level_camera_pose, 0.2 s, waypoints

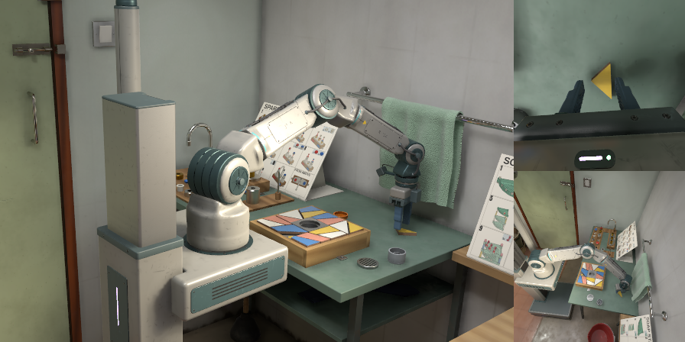R 461 680 1721, 1 100 0, 63 0 78, 47. Base. Camera 717, 1 29 96, 100 -3 0
R615670680501600500563500578047 B500500500

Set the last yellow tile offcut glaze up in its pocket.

R615670680501600500562500578047
